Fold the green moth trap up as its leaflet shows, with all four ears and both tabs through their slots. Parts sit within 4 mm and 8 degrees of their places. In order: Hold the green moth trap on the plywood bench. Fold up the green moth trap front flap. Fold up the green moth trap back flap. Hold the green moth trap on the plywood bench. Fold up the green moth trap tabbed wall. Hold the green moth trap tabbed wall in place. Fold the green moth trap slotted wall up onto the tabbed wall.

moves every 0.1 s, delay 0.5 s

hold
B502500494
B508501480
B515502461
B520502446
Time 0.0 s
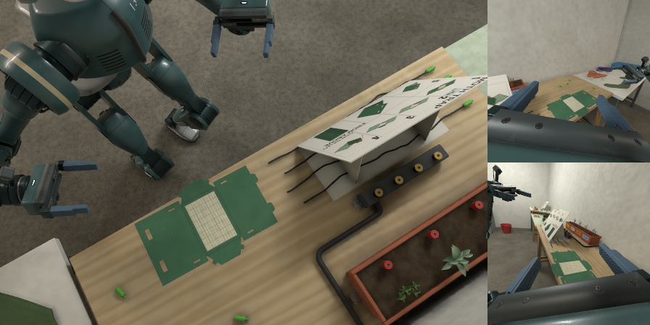C572 R419700304599507509511459409110e331746345 L500682374487508401403521514110e499748451

B522502440
B522502442
B517501454
B510501472
hold
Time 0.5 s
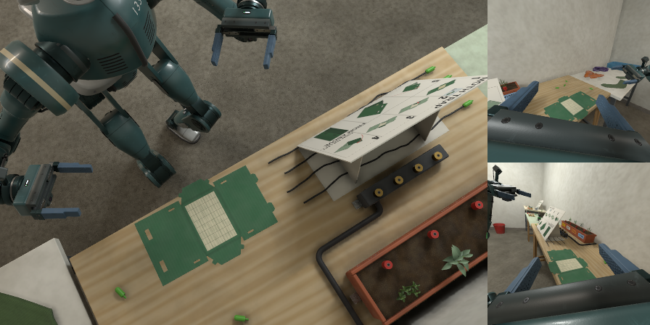C572 R413700300600507499502459409110e329746350 L500682362478508403405521523110e507748439

hold
hold
hold
hold
R513499501501496499490 L500507493503502499460
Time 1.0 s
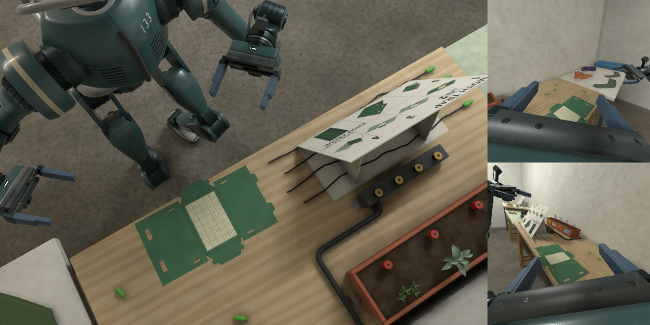C572 R403700296599507485489459409110e327746357 L498682345465508407409521536110e516748421

R528498503503491498500 L500516485505505497460
R545496505504486498500 L501525475509507496460
R556495508505483498500 L501532469511509495463
R562496513505481501500e500477438 L501536465513510494500
R560498517503482504500e502469435 L501535466512510494500
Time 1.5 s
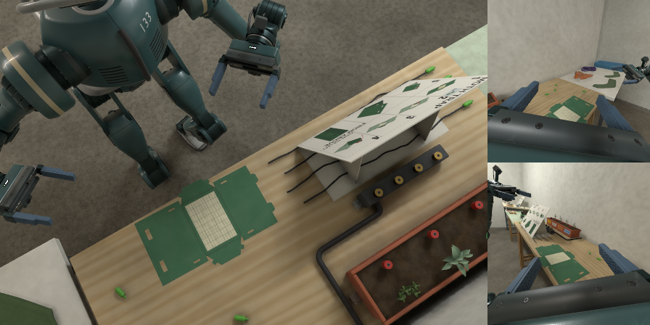C572 R404700297599507486490459409110e327746357 L498682346465508407409521536110e515748421

R553500519501484506500e504463438 L500531470511509494500
R546503519500487508500 L501527474510508495500
R541505518499489509500 L501524477509507495500
R534509516498491511500 L501522480508506496500
R528513513497494512500e522474466 L501520482507505497500
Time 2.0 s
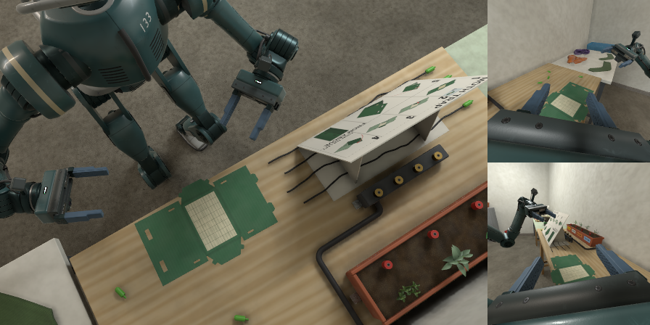C572 R433698302598507518519467408100e327737328 L498699329451530418419520555061e518744416

R526514512497495513500e533497472 L501518483506505497500
R526520510496496516500e543508475 L500521480507506496500
R526532504493498522500e547505475 L500529474510508495500
R520542493490503525500 L499534471512509494500
R508546479489508526500 L497538471512509494500
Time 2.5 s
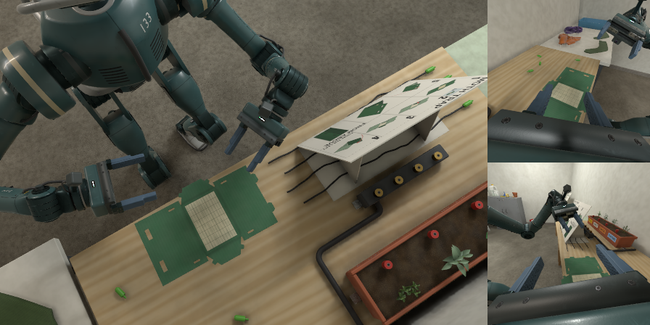C572 R451701310591522534540471413100e332720306 L499711318444545430428516567060e520740409

R502549475490510524500 L493539475511508495500e489488473
R505554483492507521500 L488542480509508495500e486494477
R511554495495503517500 L486540485508506496500
R514545504498499513500 L487533490506505496500
R512533507500498508500 L489524494504503497500
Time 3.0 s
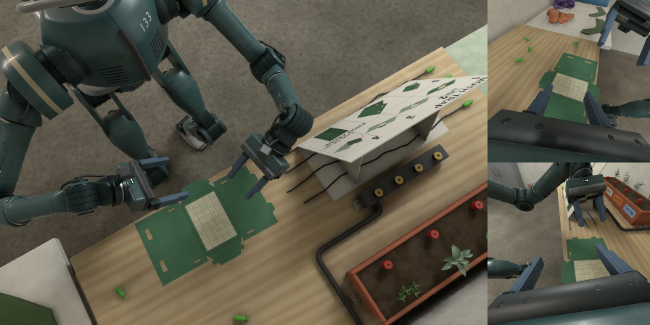C572 R463719309575560528549478416100e354719292 L498727304440562449441508580060e519731396

R508519506500498504500 L493515497
R504509503 L497507498501500500500
R502503501500500501500 L499503499
hold
R500500500
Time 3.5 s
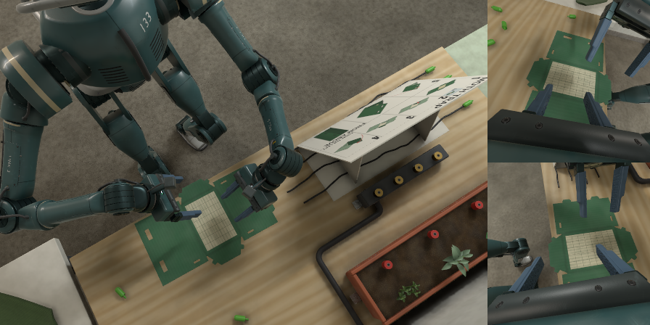C572 R467742306557580519550484415100e364723291 L492744298439571465451501587060e514729388

hold
hold
hold
R500513502 L495515501501501499500
R499525503500501500500 L491529502501502498500
R499525503 L492528501
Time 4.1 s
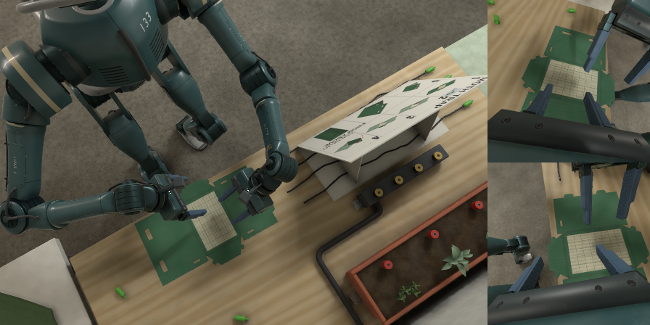C572 R469746307555582519551486415100e368725291 L490747297439572466451500587060e512730387

R500515501 L497518500
R500508500 L499513499
R500505500 L499512499
L499512499
hold
hold
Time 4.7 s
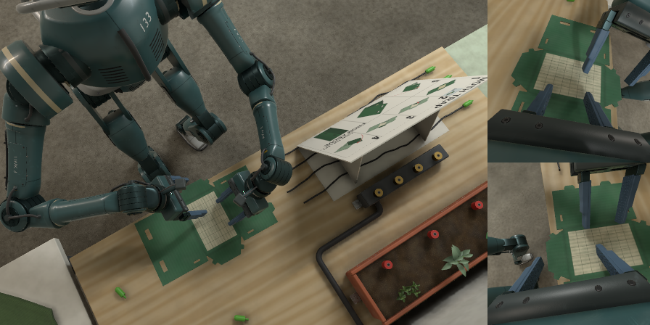C572 R469753308555582519550486415100e366728293 L488756297440573468453500588060e511733388

hold
hold
R501501498
hold
hold
hold
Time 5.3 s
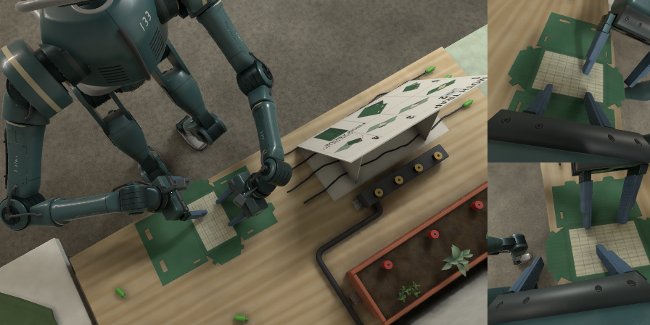C572 R469756308555581519550486415100e366728294 L488758297439572467453500588060e510733388

R503501494
R505500490 L499513499
R505497491
R503492493501501501500
R504489492502501501500
R505487491503501502500
R507487488503501502500
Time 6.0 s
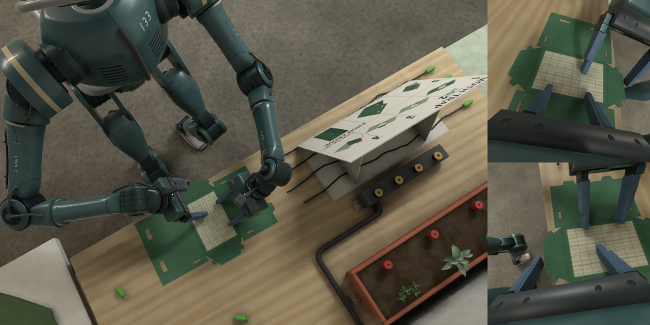C572 R470756306555581519550486415100e366728294 L488758297439572467453500588060e510733388

R509488484503501501500
R512492478502501500500
R515497472
R514506473
R511513478
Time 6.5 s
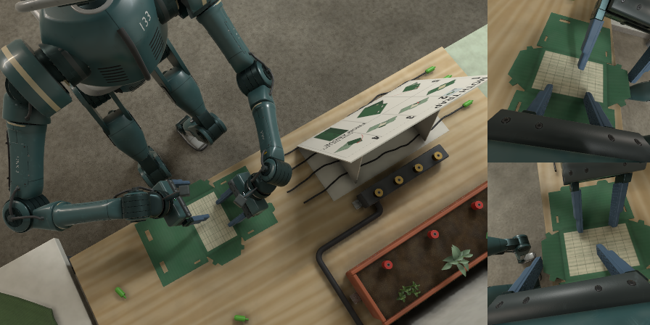C572 R471751304552582523551492414101e370727292 L488758297439572467452500588060e510733388

R507516485
R505515490
R503510495
R501504498
hold
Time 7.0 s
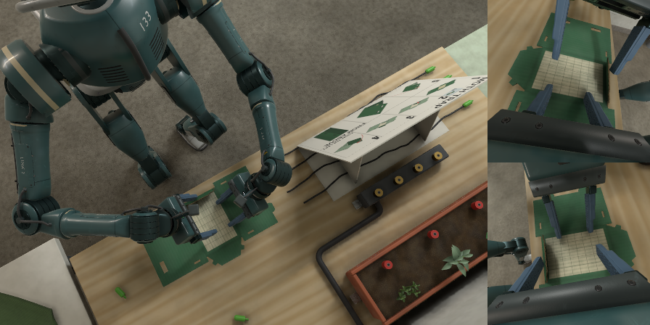C572 R477749293552582525550494414100e377725290 L488758297439572467452500588060e510733388

hold
hold
hold
hold
hold
hold
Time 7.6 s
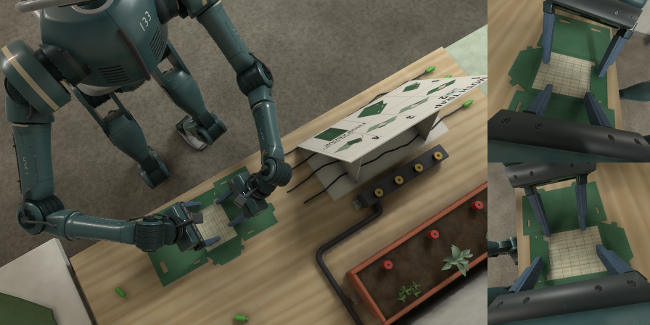C572 R478753290552582524550494414100e379726291 L488758297439572467452500588060e510733388

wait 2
R500501500
R499496502
R497492506
R495488511
R493487514
R492487515
R493488514
R495490510
R497490505
R499492501
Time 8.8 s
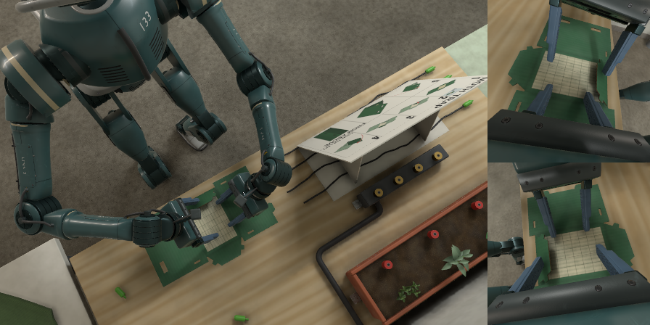C572 R477750293552582524550494414100e377725290 L488758297439572467452500588060e510733388

R501495500
R501498499
hold
hold
hold
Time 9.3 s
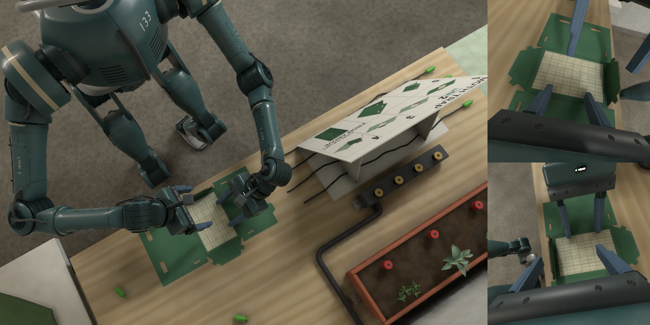C572 R473744299552582524550493414100e374723290 L488758297439572467452500588060e510733388

hold
hold
R501502499
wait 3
R505502490503502502500
R511503479506504504500
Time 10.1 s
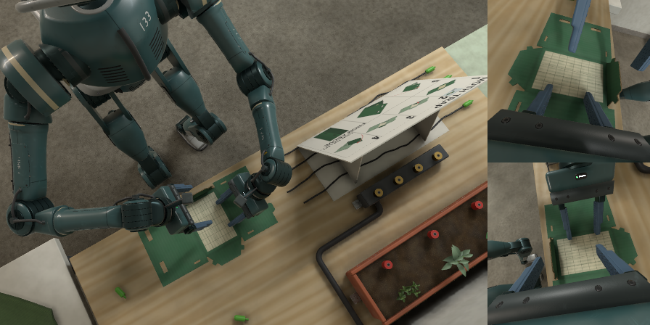C572 R473742300552582524550494414100e375723289 L488758297439572467452500588060e510733388

R516505470507505504500
R519507465506504503500
R520510462
R520512462
R518519465500501500500
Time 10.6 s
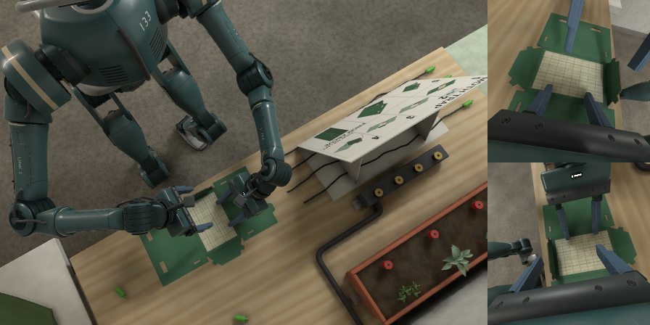C572 R475743297551582525549497413100e376723289 L488758297439572467452500588060e510733388

R515524471
R509524482
R504517492
R500511498
R500507499
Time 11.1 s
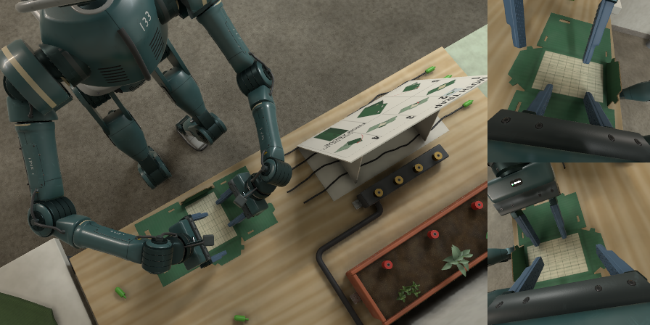C572 R484747279549582529545505411100e388721289 L488758297439572467452500588060e510733388

hold
hold
R498505504500499501500
R497504507
R498501507501499501500
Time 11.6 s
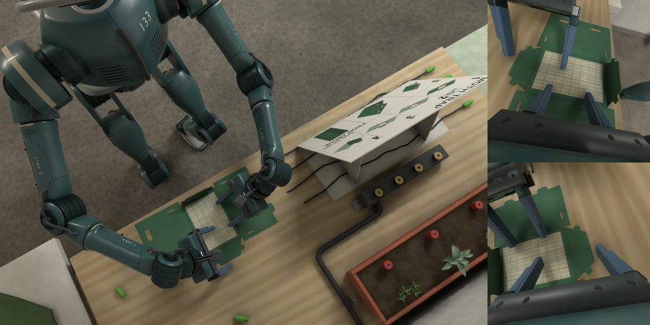C572 R488755273550582529544504410100e394722290 L488758297439572467452500588060e510733388

R500498504
R502497499
R504499496
R503504497
R500507499
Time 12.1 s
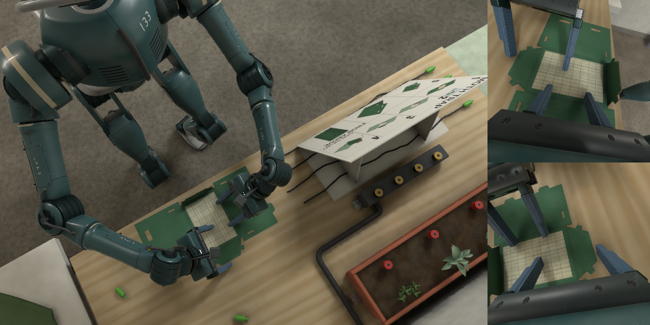C572 R487755274550582528545503411101e393722290 L488758297439572467452500588060e510733388

R498506502
R497503504
R497499504
R498494503
R498489504
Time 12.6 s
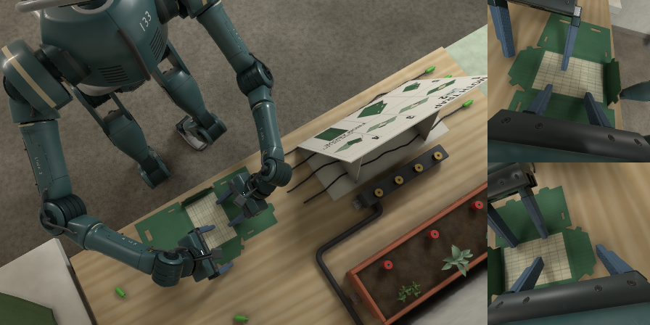C572 R488755274549582529545504411100e394722290 L488758297439572467452500588060e510733388

R497488506
R495489509
R493491513
R489495521
R486500528
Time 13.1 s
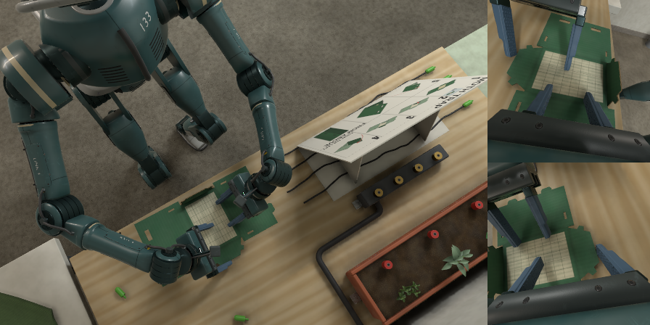C572 R487753275550582528545503411101e392722290 L488758297439572467453500588060e510733388

R486508527
R489513521
R492516514
R495515509e494510505
R498510504
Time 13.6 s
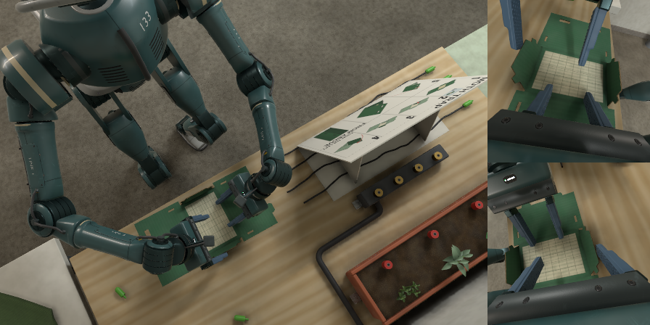C572 R483748281550582527545503411101e388721289 L488758297439572467453500588060e510733388

hold
hold
hold
hold
hold
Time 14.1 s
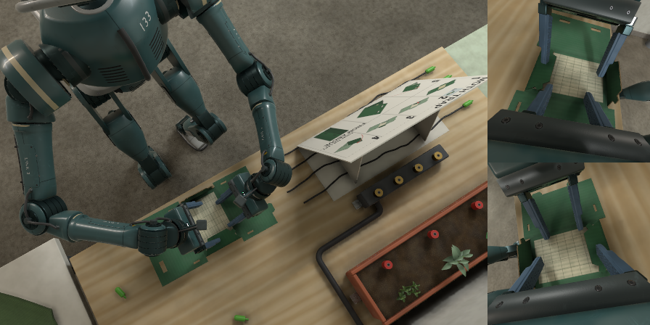C572 R479753290549582528545504411100e381725290 L488758297439572467453500588060e510733388

hold
hold
R501502499501500500500
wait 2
R500501499
R502497496
R504492492
R508488487
R509487484
R510487483
R509488484
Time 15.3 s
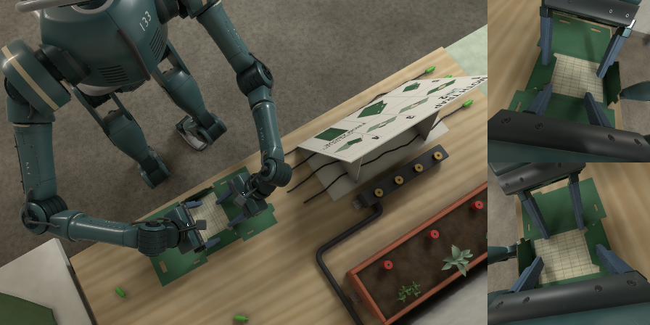C572 R479754290550582528545504411100e381726291 L488758297439572467453500588060e510733388

R506490488
R504491493
R502492497
R501495499
R500498499
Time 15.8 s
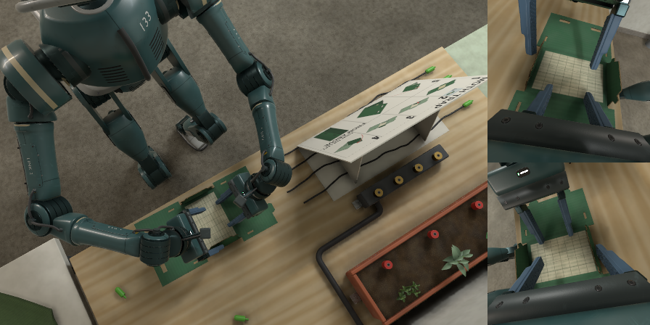C572 R482747283549582529545504411100e387722289 L488758297439572467453500588060e510733388

hold
hold
hold
R487503500500499496460 L499504501
R473505503500498493500 L501496502502500497476
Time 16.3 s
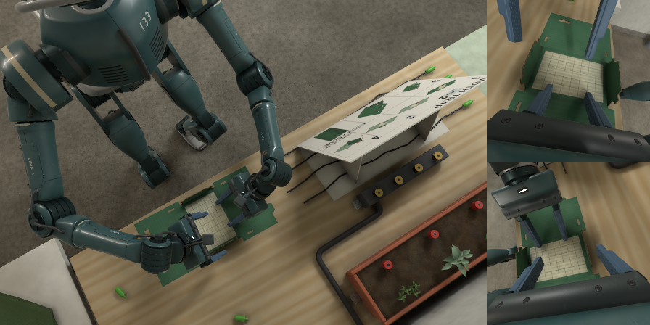C572 R484743281549582529545504411100e389720288 L488758297439572467453500588060e510733388

R469513506501498491500 L510488506504500492500e506493498
R477519509502498491500 L521483510506500486500
R486525510503498493500 L530488515508500483500
R493523508502499495500 L532495517509500483500
R498519505 L533499518509500483500
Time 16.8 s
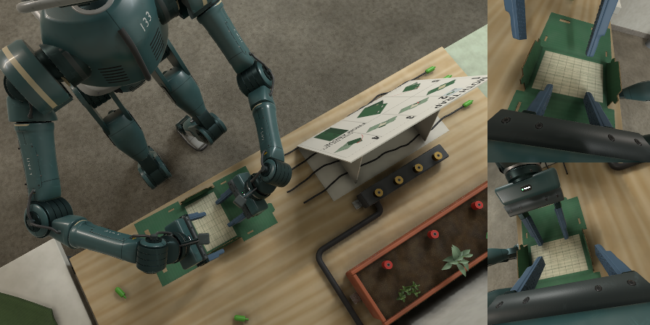C572 R480743281552580529546502411091e386720288 L488757297439572468453500588060e510733388

R500514502 L533500517509499483500
R501513501 L532502516509500483500
R501513501 L529503515509501484500
R501514501 L524507512510503484500
R501514501500500501500 L519510509511504485500
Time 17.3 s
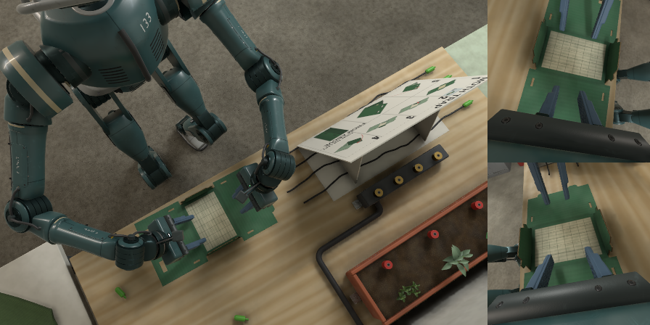C572 R471753285561572533549499413060e370728292 L500752304460589478453501588036e516726387

L514510506509505487500
L511509503507504489500
L506512502505502494500e494502495
L502513500
L500511499
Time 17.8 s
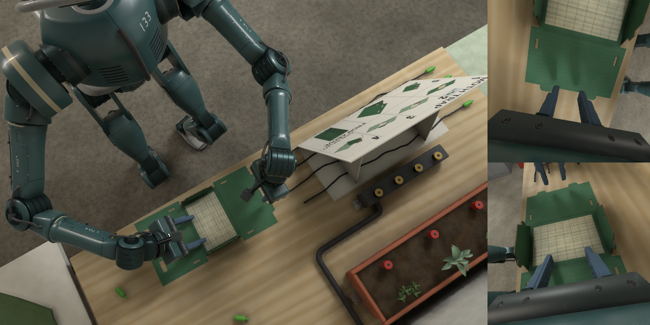C572 R471755285562571533549499413060e369729293 L514754312488599494455500590036e521719388

L501507498
hold
hold
L495503497501501500500
L491503495
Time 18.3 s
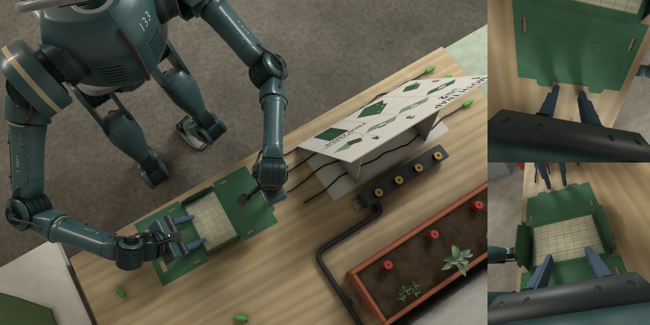C572 R471755285562571534549499413060e369729293 L518759313500600504460497591036e519717385

L491502495501501501500
L494500497500501501500
L495498497494501498500
L495496497488501495500
L494496497487497498500
L493498497490494502500
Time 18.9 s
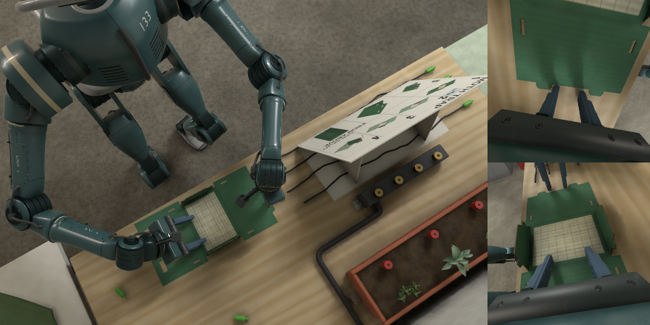C572 R471755285562571534549499413060e369729294 L517759313501600504460497591036e518718384

L494500497494492504500
L495500498498492504500
L495500498503495507500
L495499497507500512500
L494498495505505513500
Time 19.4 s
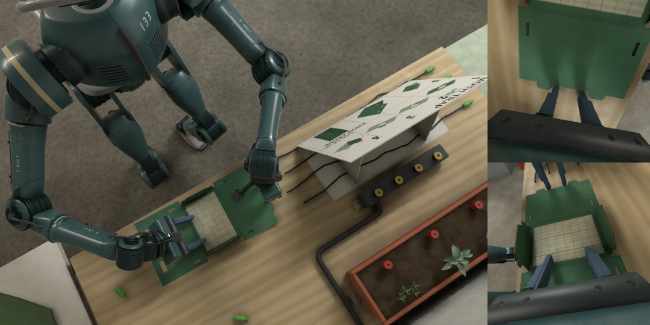C572 R471755285562571534549499413060e369729293 L517758313507599492457510590036e521720389

L493495494500507511500
L491488494497505508500
L490482494497502507500
L489481493498501505500
L489483493e501490496
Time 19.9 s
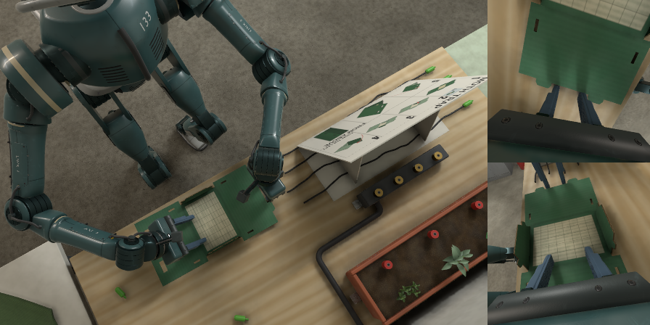C572 R471755285562571534549499413060e369729293 L516758313499600494448505585036e521721389

L490489494e502491497
L493496496
L496500497
hold
hold
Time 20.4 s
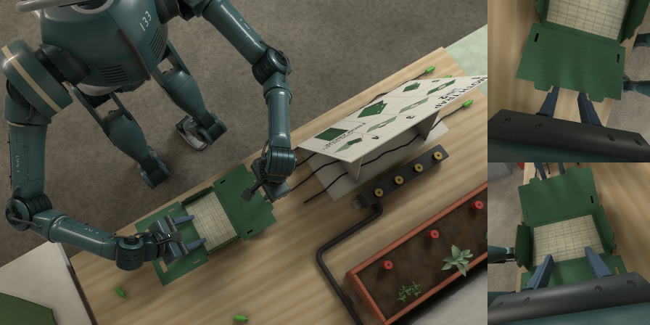C572 R471755285562571534549499413060e369729293 L514751312487599493453500588036e521717387

hold
L491492494e500490495
L482483489500500502500e498482490
L475479485e495478486
L473483484e491481483
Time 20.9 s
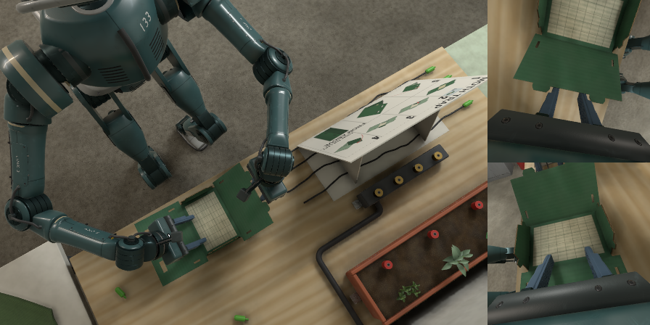C572 R471755285562571534549499413060e369729293 L512747310486599493453500588036e522715386

L471488483499500504500e489489486
L470494483497500507511
L472501484494500512500
L476506486492500516519
L481508488491500517500
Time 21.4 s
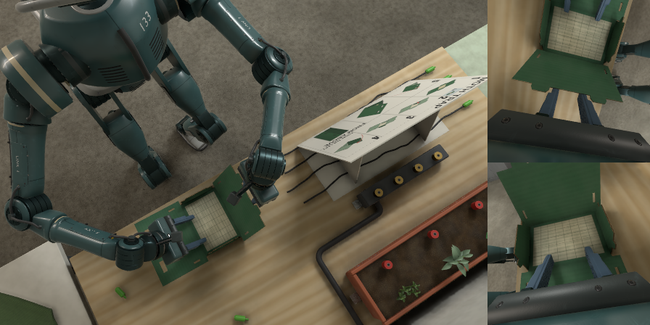C572 R471755285562571534549499413060e369729293 L504740306485599493453499588036e521709383

L484508490491500517514
L487508492491500517500
L490507493491500517500
L492506494492499516500
L493506495493499513500
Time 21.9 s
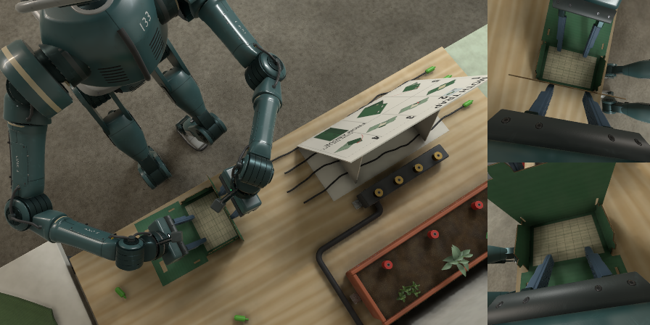C572 R471755285562571534549499413060e369729293 L490739299467593484453499588059e517709379

L494506496496500508500
L495506496
L496506496
L497505497
L498504498
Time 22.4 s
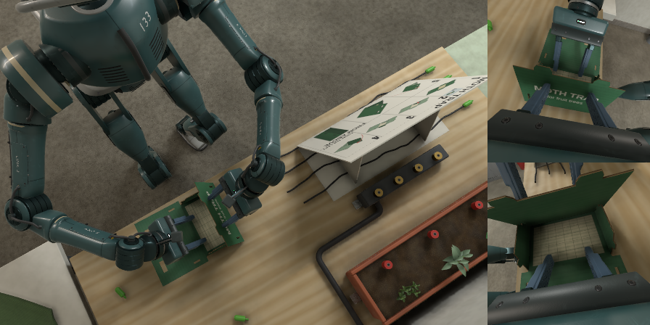C572 R471755285562571534549499413060e369729293 L484742296442576470453499588069e516720384

L499503498
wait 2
R501505501
R499497500498500503476
R487489495495501508500
R473483488492502513500
R463487482491501516500
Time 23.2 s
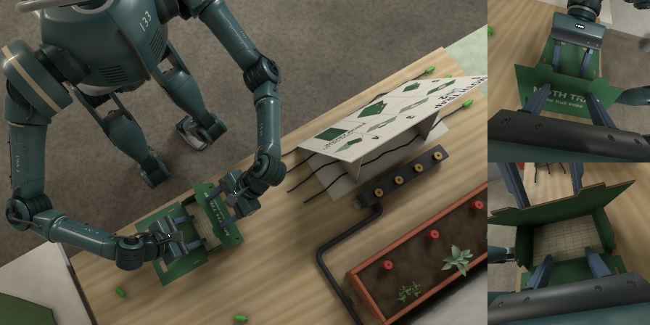C572 R471755285562571534549499413060e369729293 L483743295439572468453499588069e515723385

R459495479491500517500
R457499477491500517500
R458500478491500517500
R460502479491500517500
R464503480491499517500
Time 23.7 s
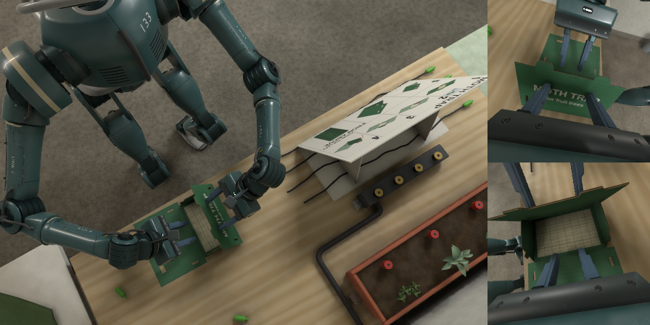C572 R462750281550583525547499412036e366722290 L482744294438572468453499588070e515723384

R471506484492497517500
R479509488493495517500
R486510492494495516500
R490509494495496513500
R495510497497497507500
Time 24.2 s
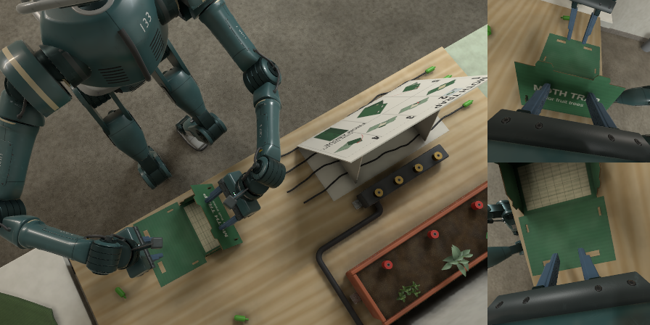C572 R443750271525596512547498412036e361715289 L482744294439572468453499588070e515723384

R499511499
R500510500
R500506500
R500503501
hold
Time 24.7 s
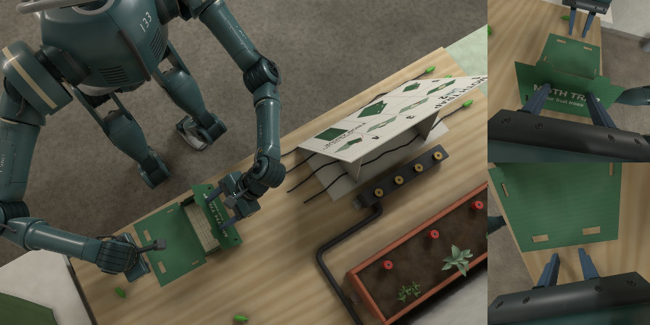C572 R434754266498600502553502416036e364713287 L482744294439572468453499588070e515723384

hold
R505504502500501501500
R509504504
R509503504
R506501503500499499500
R505499503495499496500
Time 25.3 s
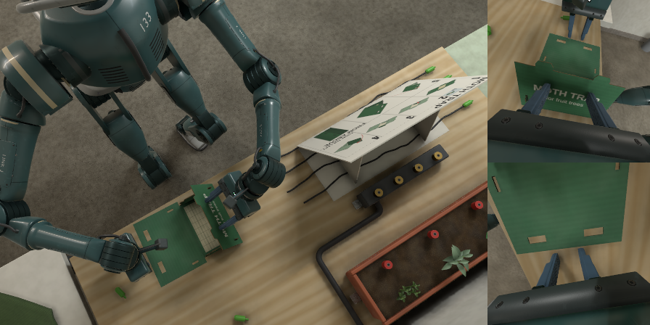C572 R434757266498600501554501416036e364714287 L482744294439572468453499588070e515723384

R504497502490500493500
R503496503491503491500
R503497503495507491500
R502499503499509494500
R501499502502509496500
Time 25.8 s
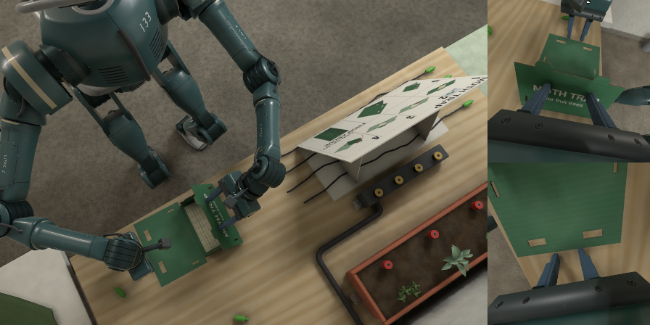C572 R435757266497600499553501415036e366714287 L482744294439572468453499588070e515723384

R501499502508505498500
R502498501513500499500
R504495502514495494500
R506490503512493487500
R508483504511495483500
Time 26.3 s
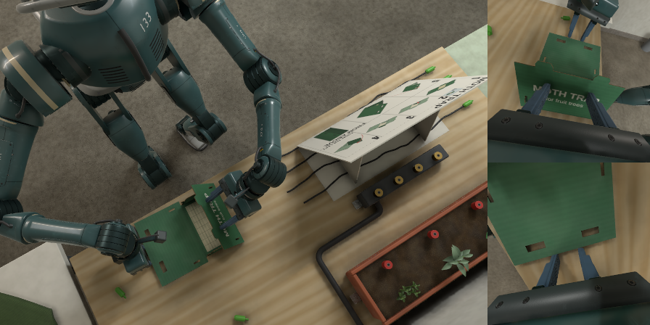C572 R436756267508599487544485412036e359714288 L483743294439572468453499588070e515723384

R510476505510498483500
R511475506509499484500
R512477506508499485500
R509485505505500489500
R505492503503500494500
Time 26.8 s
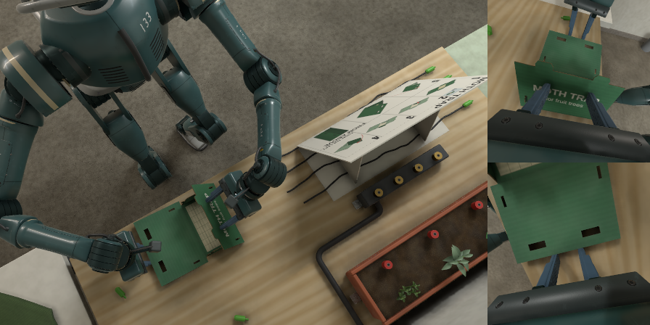C572 R436754267516599505545497411036e358713289 L483743294438572468453499588070e515723384

R503497502
hold
hold
hold
hold
